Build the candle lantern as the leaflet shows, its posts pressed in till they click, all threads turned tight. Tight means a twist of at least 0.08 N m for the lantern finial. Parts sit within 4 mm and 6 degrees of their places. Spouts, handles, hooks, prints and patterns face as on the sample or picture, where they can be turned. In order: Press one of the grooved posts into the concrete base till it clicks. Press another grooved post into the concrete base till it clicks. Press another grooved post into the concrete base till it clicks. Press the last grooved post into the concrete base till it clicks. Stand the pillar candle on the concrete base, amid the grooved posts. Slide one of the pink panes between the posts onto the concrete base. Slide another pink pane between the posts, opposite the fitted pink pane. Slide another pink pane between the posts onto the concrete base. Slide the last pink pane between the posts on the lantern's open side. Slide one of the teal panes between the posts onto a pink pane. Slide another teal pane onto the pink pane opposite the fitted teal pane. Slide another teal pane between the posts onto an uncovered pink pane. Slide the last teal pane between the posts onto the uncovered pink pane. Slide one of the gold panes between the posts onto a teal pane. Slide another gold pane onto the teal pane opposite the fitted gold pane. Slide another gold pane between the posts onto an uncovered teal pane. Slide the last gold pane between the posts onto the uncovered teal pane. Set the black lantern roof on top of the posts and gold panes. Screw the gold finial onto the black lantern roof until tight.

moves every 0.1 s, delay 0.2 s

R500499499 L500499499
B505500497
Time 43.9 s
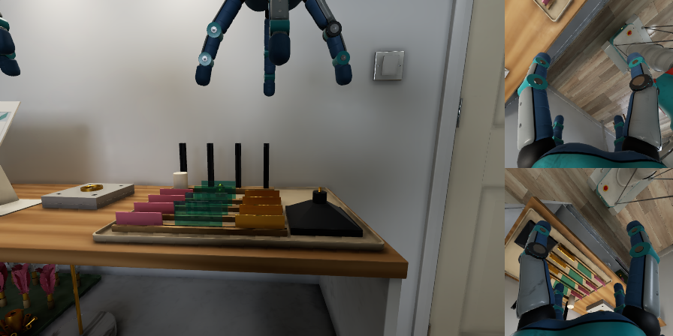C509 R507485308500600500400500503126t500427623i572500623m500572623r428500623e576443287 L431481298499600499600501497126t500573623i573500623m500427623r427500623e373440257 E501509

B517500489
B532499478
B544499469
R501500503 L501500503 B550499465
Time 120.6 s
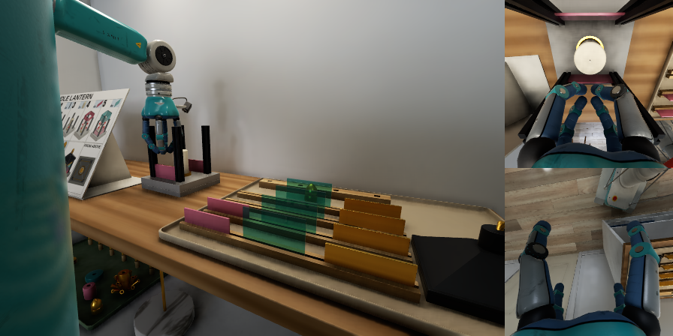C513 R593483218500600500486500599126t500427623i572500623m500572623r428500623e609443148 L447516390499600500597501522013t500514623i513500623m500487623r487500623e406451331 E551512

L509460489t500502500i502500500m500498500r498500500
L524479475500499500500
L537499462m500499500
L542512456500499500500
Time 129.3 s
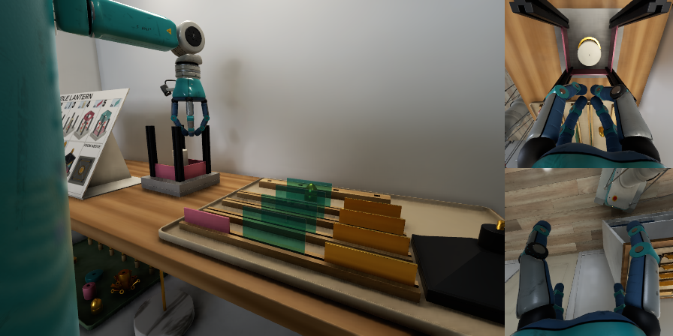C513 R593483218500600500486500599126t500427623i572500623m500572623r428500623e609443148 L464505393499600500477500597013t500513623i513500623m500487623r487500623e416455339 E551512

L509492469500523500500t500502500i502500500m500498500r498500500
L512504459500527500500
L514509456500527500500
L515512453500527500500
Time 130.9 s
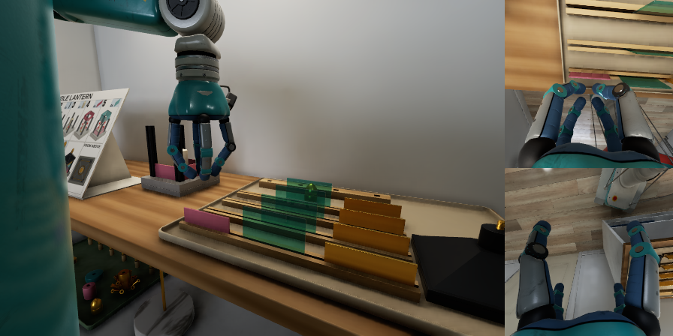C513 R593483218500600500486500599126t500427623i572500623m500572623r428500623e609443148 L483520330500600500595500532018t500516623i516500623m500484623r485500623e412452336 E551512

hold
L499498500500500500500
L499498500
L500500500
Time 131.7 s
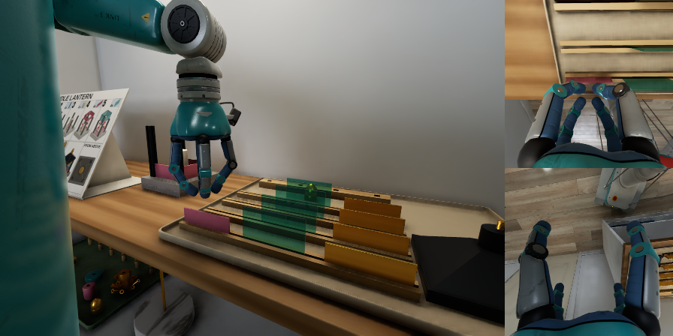C513 R593483218500600500486500599126t500427623i572500623m500572623r428500623e609443148 L484526330500600500596500527018t500516623i516500623m500484623r485500623e414454338 E551512

L499518500t500496500i496500500m500505500
L500513499m500505500r504500500
L500506499500500500500t500496500i496500500m500505500r505500500
Lt500496500i496500500m500505500r505500500
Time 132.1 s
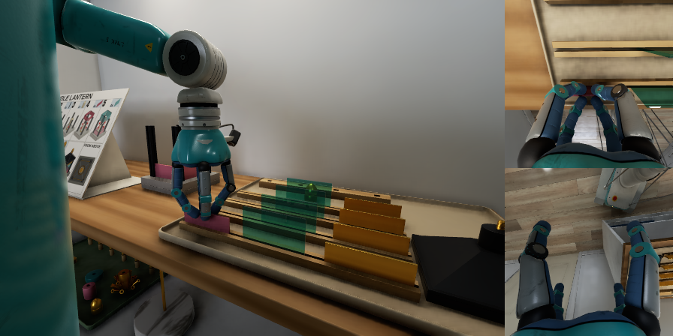C513 R593483218500600500486500599126t500427623i572500623m500572623r428500623e609443148 L483535330500600500596500527012t500513623i513500623m500487623r487500623e415457340 E551512

Li496500500m500505500r505500500
Lt500501500i495500500m500501499r500500499
L499497500t500497498i494500497m500507496r506500496
L500489500t500492496i489500493m500513492r512500493
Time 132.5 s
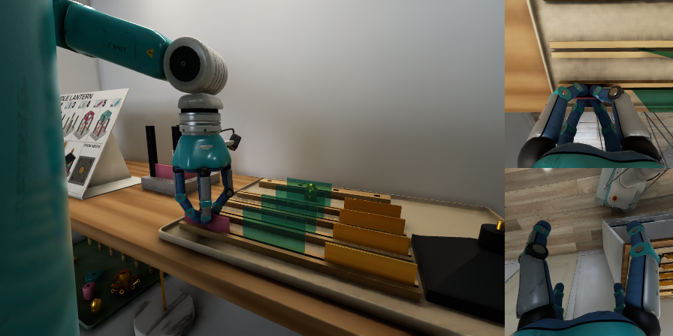C513 R593483218500600500486500599126t500427623i572500623m500572623r428500623e609443148 L483536330500600500596500527006t500510623i511500624m500491624r491500624e416458340 E551512

L498480500500502500500t500488493i485500489m500517489r517500490
L491472501499508500500t500490494i485500491r515500491
L480468503499515501500
L466467510499522501500t500491495i486500492m500515491e468477464
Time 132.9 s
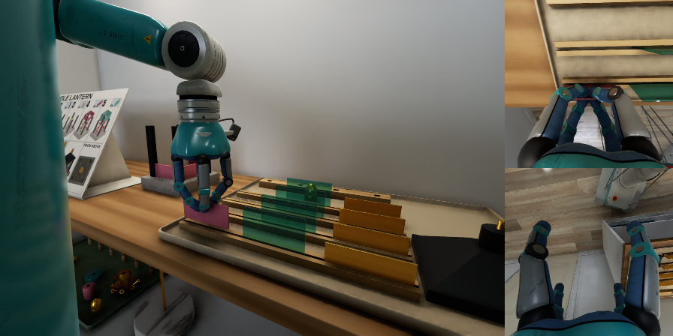C513 R593483218500600500486500599126t500427623i572500623m500572623r428500623e609443148 L483530330500600499597501524003t500509622i509500622m500492622r492500622e415456339 E551512

L456468519498527501500e463478455
L457469532498529500500
L462471542498529500500
L467471548497529500500
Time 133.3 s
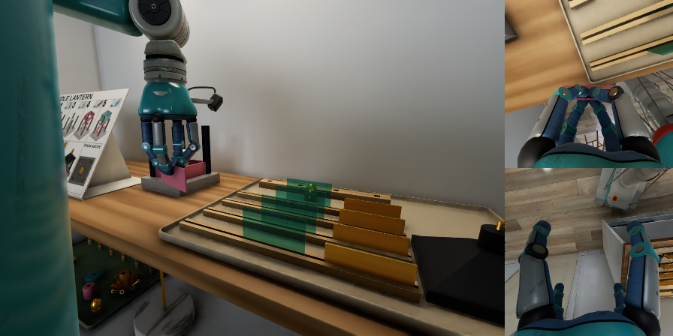C513 R593483218500600500486500599126t500427623i572500623m500572623r428500623e610443148 L468517337498600497599501490003t500509622i509500622m500492622r492500622e402447324 E551512

L470472550498528501500
L471472551498529501500
L473473551498529500500
L476474554498528499500
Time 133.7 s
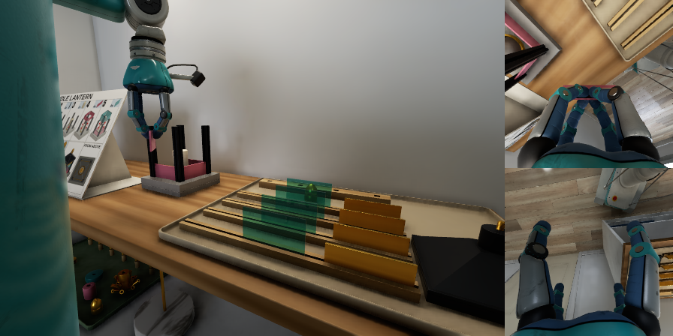C513 R593483218500600500486500599126t500427623i572500623m500572623r428500623e609443148 L454504358497600495587500450003t500509622i508500622m500492622r492500622e397444317 E551512

L480475556498528500500
L485478556498527500500
L491481555498526499500
L494484551498524499500
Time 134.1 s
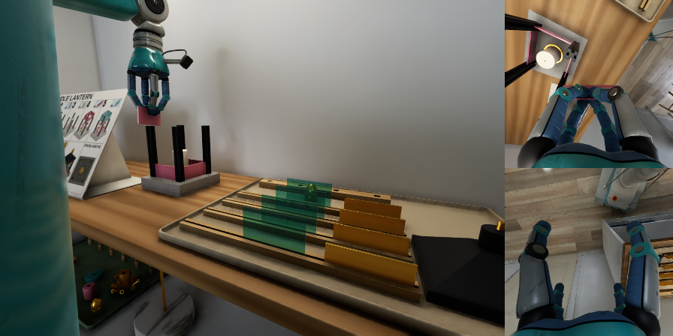C513 R593483218500600500486500599126t500427623i572500623m500572623r428500623e609443148 L444493382495600492558496419003t500509622i508500622m500492622r492500622e403448326 E551512

L497488545499521500500
L499496531499515500500
L501505516500509500500
L501509508
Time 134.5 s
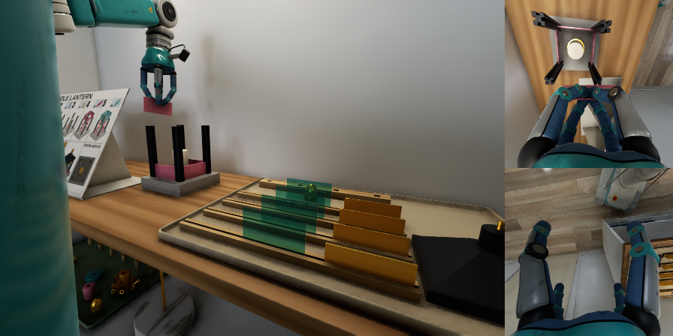C513 R593483218500600500486500599126t500427623i572500623m500572623r428500623e609443148 L442488403494599490529492404003t500509622i508500622m500492622r492500622e420455341 E551512

L501510505501502501500
L501507503
L501502501500500500500
hold
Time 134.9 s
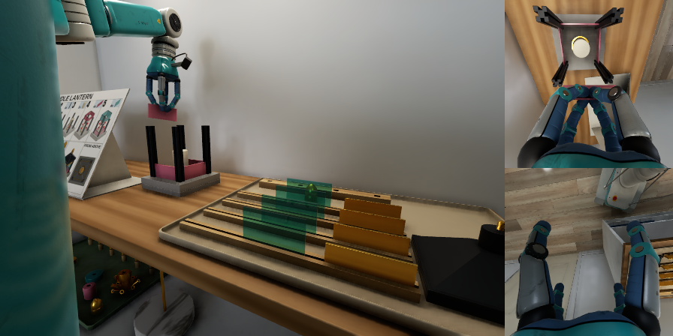C513 R593483218500600500486500599126t500427623i572500623m500572623r428500623e609443148 L443492407493599490523492403003t500509622i508500622m500492622r492500622e426457345 E551512

hold
L500499501
L501500502
L501502502
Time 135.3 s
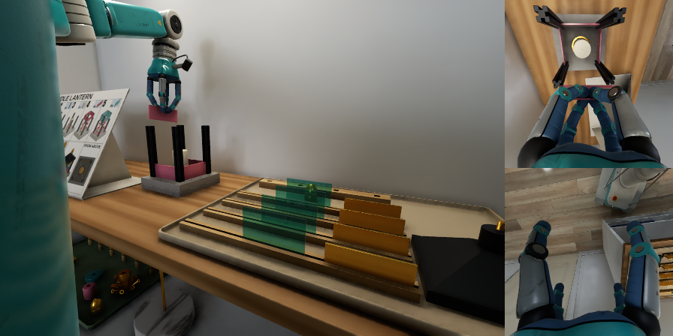C513 R593483218500600500486500599126t500427623i572500623m500572623r428500623e609443148 L443492407493599490523492403003t500509622i508500622m500492622r492500622e426458345 E551512

L501503502
L501506502i486500491r513500492
L501508503
L500507502503500499500
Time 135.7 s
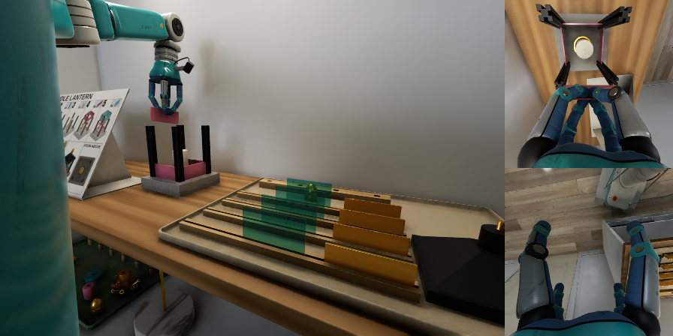C513 R593483218500600500486500599126t500427623i572500623m500572623r428500623e609443148 L444494408493599490523492403003t500509622i508500622m500492622r492500622e427458346 E551512

L499505499505500497500
L498505497506500497500
L498507497506500497500
L499512497504500497500
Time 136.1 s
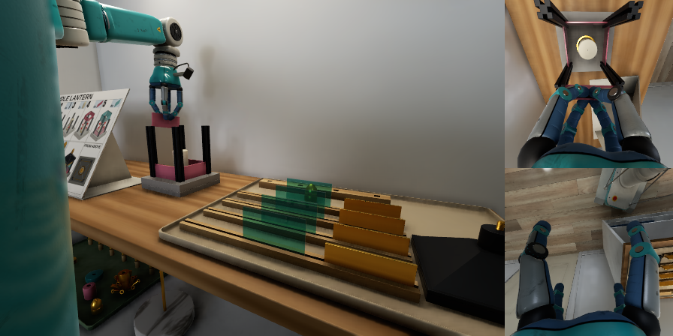C513 R593483218500600500486500599126t500427623i572500623m500572623r428500623e609443148 L444498408496600495523496403003t500509622i508500622m500492622r492500622e424459344 E551512

L499518498502500497500
L499526499
L499532499
L499535500
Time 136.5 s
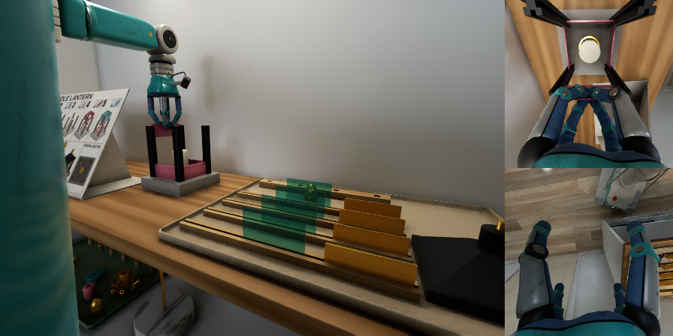C513 R593483218500600500486500599126t500427623i572500623m500572623r428500623e609443148 L443505407500600500523500403003t500509622i508500622m500492622r492500622e417457340 E551512

L499535500
L499532500
L500527499
L500520500
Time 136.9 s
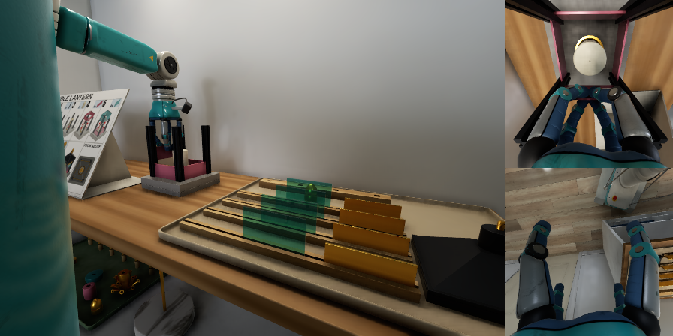C513 R593483218500600500486500599126t500427623i572500623m500572623r428500623e609443148 L443521407500600500523500403003t500509622i508500622m500492622r492500622e416459340 E551512

L499513500
L499507500
hold
hold
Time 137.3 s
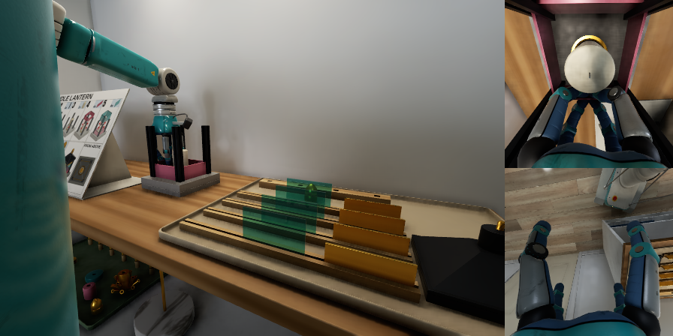C513 R593483218500600500486500599126t500427623i572500623m500572623r428500623e609443148 L443529407500600500523500403003t500509622i508500622m500492622r492500622e416462341 E551512

hold
Lt500495498i493500496m500508496r507500497
L500500500t500499500i499500500m500501500r501500500
L500499500t500501500i501500500m500499500r499500500
L499496500t500503499i502500499m500497499r497500499
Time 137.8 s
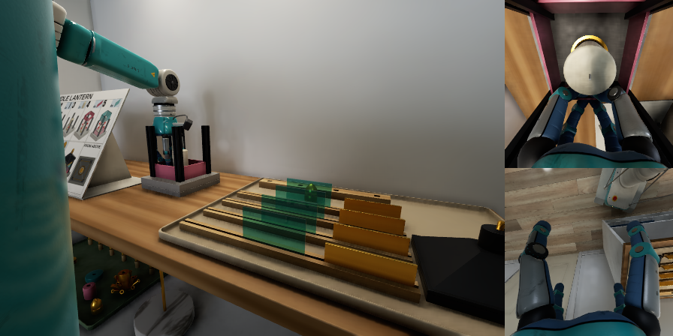C513 R593483218500600500486500599126t500427623i572500623m500572623r428500623e609443148 L443529407500600500523500403003t500509622i509500622m500492623r492500622e416462341 E551512

L499487499t500503499i503500499m500497499r497500499
L500476499
L500464499
L499457500m500498500r498500500
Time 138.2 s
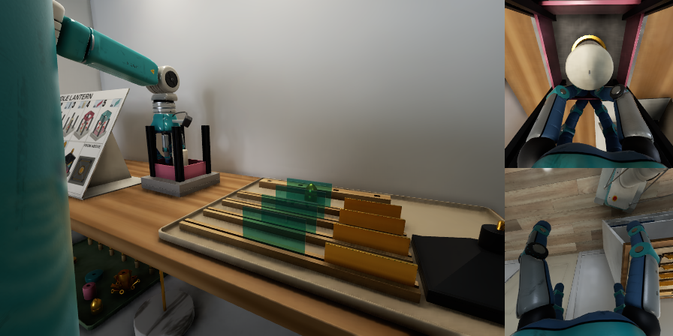C513 R593483218500600500486500599126t500427623i572500623m500572623r428500623e609443148 L443526407500600500523500403009t500512622i512500622m500489622r489500622e416461341 E551512

L499455500t500501501i501500501m500497501r498500501
L501457498500499500500i502500501r498500501
L507463494500494500500t500501501r498500501
L517472489500489500500t500502501i502500501m500498501r498500501
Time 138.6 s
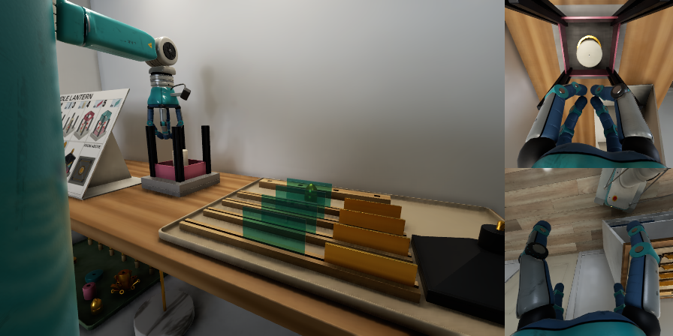C513 R593483218500600500486500599126t500427623i572500623m500572623r428500623e609443148 L443508407500600500523500403013t500513622i513500622m500487623r487500622e416458340 E551512

L533488481500481500500m500498500
L547502473499475500500r498500500e501495498
L554509468499472500500t500501500
L555509468500472500500
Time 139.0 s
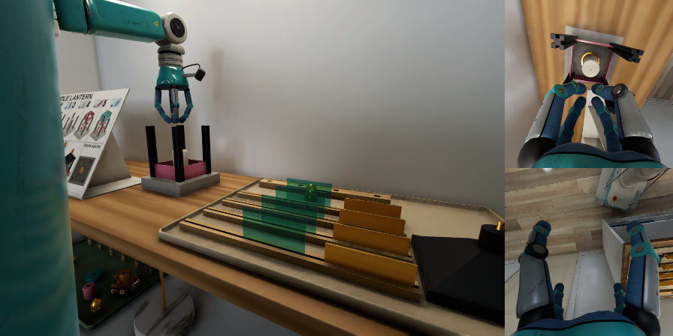C513 R593483218500600500486500599126t500427623i572500623m500572623r428500623e609443148 L451499402500600500539500408016t500515623i515500623m500485623r486500623e416456340 E551512

L554511468500472500500
L555510468500471499500
L554509468500471499500
L555510467499471499500
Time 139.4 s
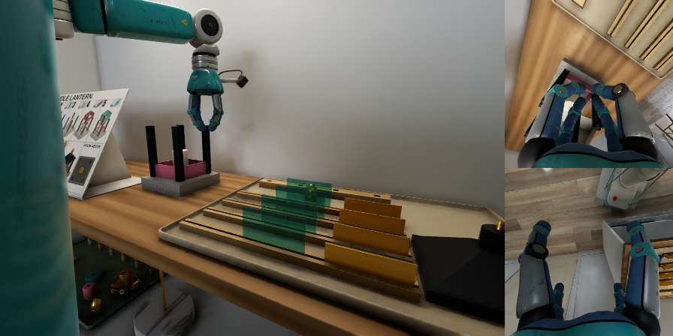C513 R593483218500600500486500599126t500427623i572500623m500572623r428500623e609443148 L475504388499600500573501432018t500516623i515500623m500484623r484500623e420456342 E551512

L555510468499471499500
L554510468500472500500
L553510468500472500500
L553509469500472500500
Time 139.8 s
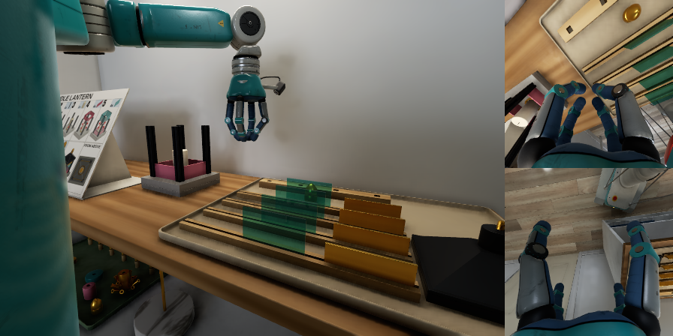C513 R593483218500600500486500599126t500427623i572500623m500572623r428500623e609443148 L503509372500600500597500474018t500516623i515500623m500484623r484500623e432460348 E551512

L550509470500473500500
L542510474500476499500e539506503
L527512483500483499500e524505501
L513511492500490500500e511504500
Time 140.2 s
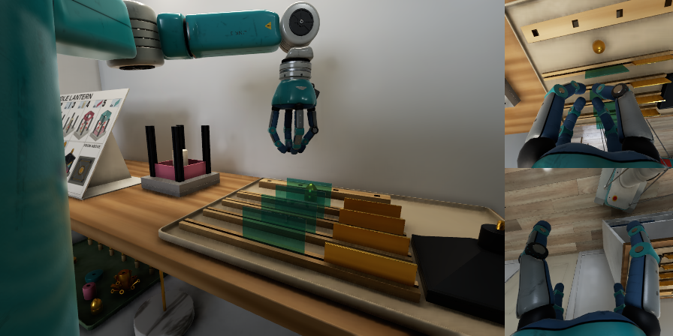C513 R593483218500600500486500599126t500427623i572500623m500572623r428500623e609443148 L525514358499600500599501514018t500516623i515500623m500484623r484500623e451465352 E551512

L504507497
L500501499500499499500
hold
L499499500500500500500
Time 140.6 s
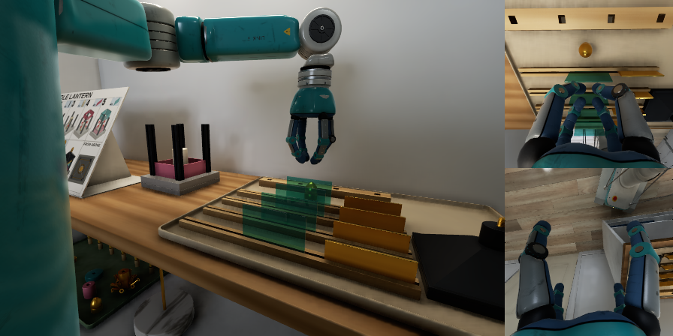C513 R593482218500600499486501599126t500427623i572500623m500572623r428500623e609443148 L531517355499600500596501527018t500516623i515500623m500484623r484500623e459466352 E551512

hold
hold
L499506500
L499515500
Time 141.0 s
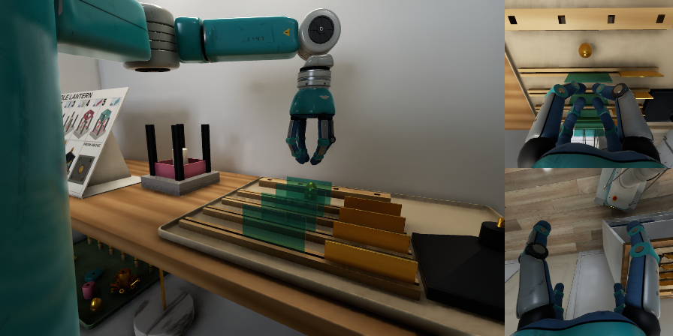C513 R593482218500600500486500599126t500427623i572500623m500572623r428500623e609443148 L531518355500600500596501527018t500516623i515500623m500484623r484500623e458466352 E551512

L499520500
L499521500t500496500i496500500m500504500r504500500
L500517500501500500500t500495500i495500500m500505500
L499512500t500495500i494500500m500505500r505500500
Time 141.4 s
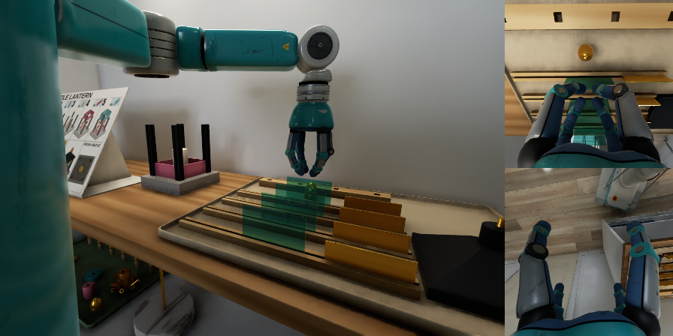C513 R593482218500600500486500599126t500427623i572500623m500572623r428500623e609443148 L531524355499600499596501527018t500516623i515500623m500484623r484500623e458469352 E551512

L499505500t500495500i494500500m500505500r505500500
Lt500495500i494500500m500505500r505500500
Lt500495500i498500500m500502500r505500500
Lt500497498i494500496m500506497r505500497
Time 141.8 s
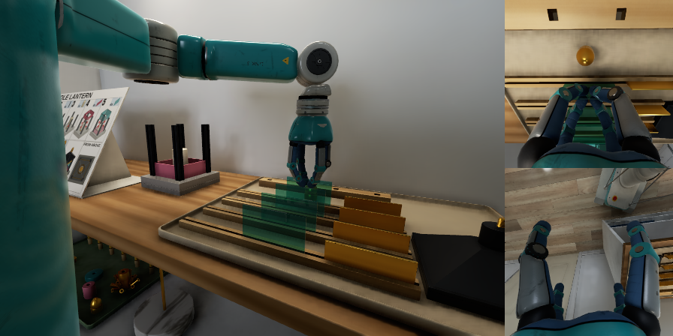C513 R593482218500600500486500599126t500427623i572500623m500572623r428500623e609443148 L531530355499600500596500527007t500510624i510500624m500489624r489500623e458471353 E551512

L500498500t500493495i488500492m500512493r511500493
L499490500t500489492i482500488m500517489r516500489
L498480499
L491472502500500499500i484500490r514500491
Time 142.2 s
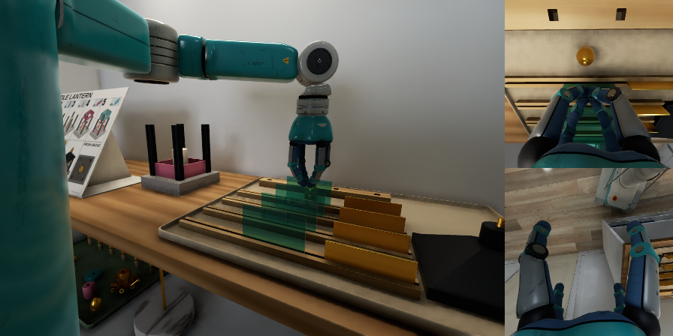C513 R593482218500600500486500599126t500427623i572500623m500572623r428500623e609443148 L531529355499600500596501527004t500508623i508500623m500491623r491500623e459471352 E551512

L481469506499501499500m500515491
L466470512499501499500
L454471518499501498500
L450472524
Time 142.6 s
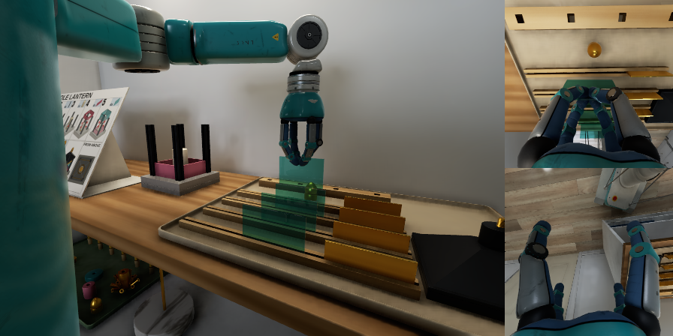C513 R593482218500600500486500599126t500427623i572500623m500572623r428500623e609443148 L525518357500600499597500526003t500508622i507500623m500491622r492500622e454467352 E551512

L450472529499500499500
L452473533499501499500
L454473534499501498500
L454473534499501498500
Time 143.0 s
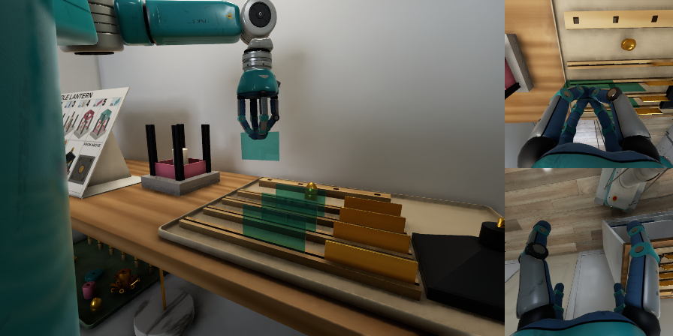C513 R593482218500600500486500599126t500427623i572500623m500572623r428500623e609443148 L504506369503600498597498525003t500508622i507500623m500491622r492500622e435460349 E551512

L454473535499501499500e484489491
L455474536499500499500
L457474537499500498500
L459475539
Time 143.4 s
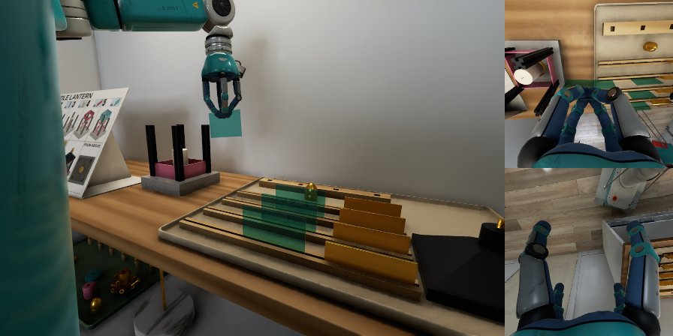C513 R593483218500600500486500599126t500427623i572500623m500572623r428500623e609443148 L484495385505600496597496524003t500508622i507500623m500491622r492500622e425456344 E551512

L462475541500501499500
L470479537500501499500
L477485532500501499500
L485495521500501500500
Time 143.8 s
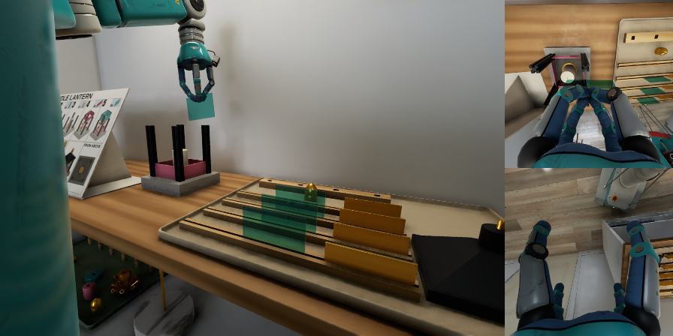C513 R593483218500600500486500599126t500427623i572500623m500572623r428500623e609443148 L467484403508600494597493524003t500508622i507500623m500491622r492500622e428455345 E551512

L492505510
L495509505
L495509503
L497505501500500500500
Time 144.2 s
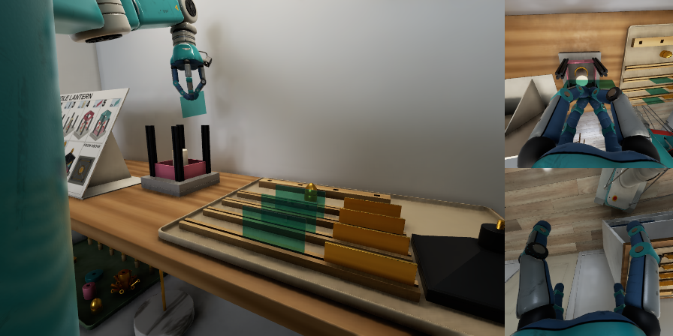C513 R593483218500600500486500599126t500427623i572500623m500572623r428500623e609443148 L461484411509599494597493523003t500508622i507500623m500491622r492500622e438455348 E551512

L499501500
hold
hold
L499500501
L498502502
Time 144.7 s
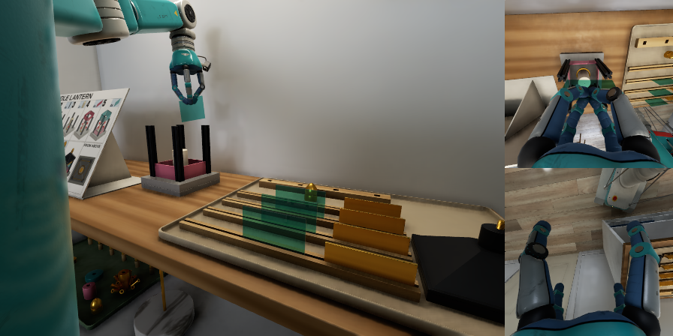C513 R593483218500600500486500599126t500427623i572500623m500572623r428500623e609443148 L460486411509599494597493523003t500508622i507500623m500491622r492500622e437456348 E551512

L497503502
L497503501
L497505501
L497507502
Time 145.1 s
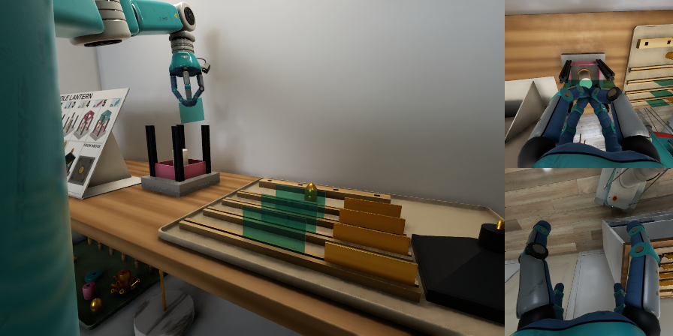C513 R593483218500600500486500599126t500427623i572500623m500572623r428500623e609443148 L460488412509599494597493523003t500508622i507500623m500491622r492500622e438456348 E551512

L498507501502499502500
L501505498504499504500
L502505497504500505500
L503507497503500505500
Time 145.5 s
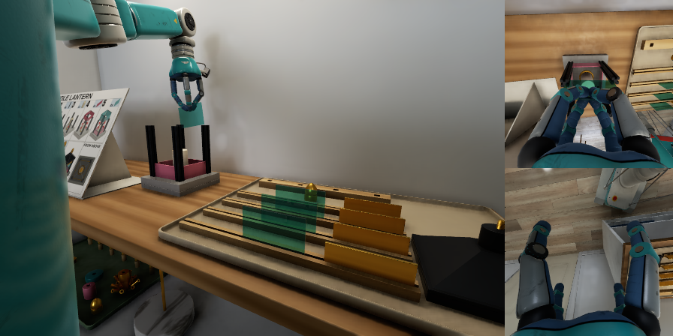C513 R593483218500600500486500599126t500427623i572500623m500572623r428500623e609443148 L459491413507600496597495523003t500508622i507500623m500491622r492500622e436458348 E551512

L503512497502500504500
L502517498501500503500
L500525499
L499530500
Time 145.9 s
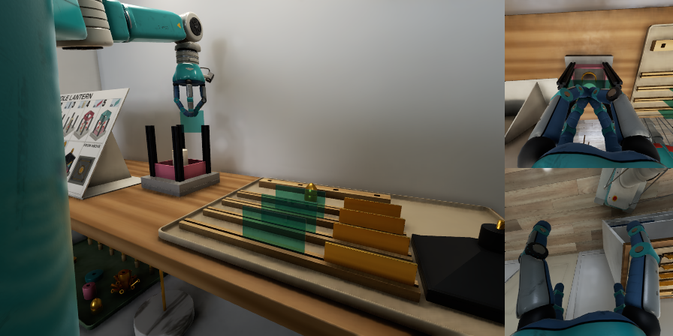C513 R593483218500600500486500599126t500427623i572500623m500572623r428500623e609443148 L460496411500600500597500523003t500508622i507500623m500492622r492500622e432458347 E551512

L499530500
L499526499
L499520500
L500513500
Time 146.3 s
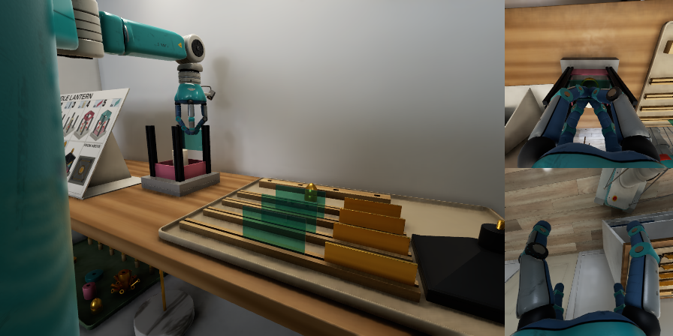C513 R593483218500600500486500599126t500427623i572500623m500572623r428500623e609443148 L460509411499600500597501523002t500508622i507500623m500492622r492500622e429462347 E551512

hold
L499501500
hold
hold
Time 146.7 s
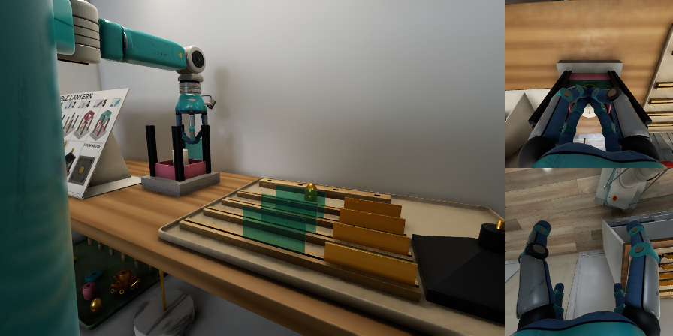C513 R593483218500600500486500599126t500427623i572500623m500572623r428500623e609443148 L460514411499600500597501523002t500508622i507500623m500491622r492500622e428464347 E551512

Lt500492495i488500493m501511493r510500494
Lt500497499i496500498m500504498r504500498
Lt500501500i501500500m500499500r499500500
L500496500t500502500i502500500m500498500r498500500
L499487499t500503500i503500500m500497500r497500500
L499475499t500503500i503500500m500497500r497500500
L499464499t500503500i503500500m500497500
